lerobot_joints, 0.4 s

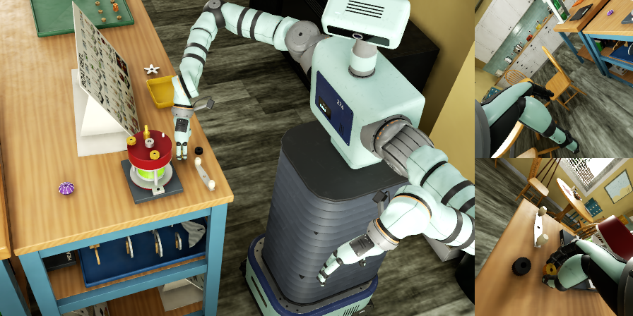R joints 67 74 -72 113 96 -43 5, 472 -184 14, 0 0 -100, 51 86 0, 17, tips 12 26 104, 21 55 105, 6 55 105. L joints -28 84 65 123 121 -98 52, 356 448 248, 0 0 -100, -100 0 0, 81, tips 13 10 103, 18 -89 104, 3 -90 105. Torso joints 215. Base. Camera 854 865 1188, -33 -60 -73, -91 40 8
{"right_j1.pos": 66.7, "right_j2.pos": 74.1, "right_j3.pos": -71.8, "right_j4.pos": 113.3, "right_j5.pos": 95.9, "right_j6.pos": -43.5, "right_j7.pos": 4.7, "right_grip.pos": 21, "right_thumb_x.pos": 11.6, "right_thumb_y.pos": 25.8, "right_thumb_z.pos": 104.2, "right_index_x.pos": 20.6, "right_index_y.pos": 54.7, "right_index_z.pos": 104.7, "right_middle_x.pos": 5.7, "right_middle_y.pos": 55.3, "right_middle_z.pos": 104.9, "left_j1.pos": -27.8, "left_j2.pos": 83.7, "left_j3.pos": 65.5, "left_j4.pos": 122.8, "left_j5.pos": 120.8, "left_j6.pos": -98.3, "left_j7.pos": 52.3, "left_grip.pos": 100, "left_thumb_x.pos": 12.7, "left_thumb_y.pos": 10.3, "left_thumb_z.pos": 103.3, "left_index_x.pos": 17.8, "left_index_y.pos": -89.0, "left_index_z.pos": 104.3, "left_middle_x.pos": 3.4, "left_middle_y.pos": -89.5, "left_middle_z.pos": 105.3, "t1.pos": 214.5, "forward.pos": 0.0, "left.pos": 0.0, "turn_left.pos": 0.0}

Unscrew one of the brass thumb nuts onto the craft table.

{"right_j1.pos": 66.6, "right_j2.pos": 74.1, "right_j3.pos": -71.9, "right_j4.pos": 113.5, "right_j5.pos": 94.7, "right_j6.pos": -43.2, "right_j7.pos": 6.0, "right_grip.pos": 21, "right_thumb_x.pos": 11.4, "right_thumb_y.pos": 24.7, "right_thumb_z.pos": 104.2, "right_index_x.pos": 21.0, "right_index_y.pos": 55.3, "right_index_z.pos": 105.0, "right_middle_x.pos": 6.0, "right_middle_y.pos": 55.7, "right_middle_z.pos": 105.6, "left_j1.pos": -27.8, "left_j2.pos": 83.7, "left_j3.pos": 65.5, "left_j4.pos": 122.8, "left_j5.pos": 120.9, "left_j6.pos": -98.3, "left_j7.pos": 52.3, "left_grip.pos": 100, "left_thumb_x.pos": 12.7, "left_thumb_y.pos": 10.3, "left_thumb_z.pos": 103.3, "left_index_x.pos": 17.8, "left_index_y.pos": -89.0, "left_index_z.pos": 104.3, "left_middle_x.pos": 3.4, "left_middle_y.pos": -89.5, "left_middle_z.pos": 105.3, "t1.pos": 214.5, "forward.pos": 0.0, "left.pos": 0.1, "turn_left.pos": 0.0}
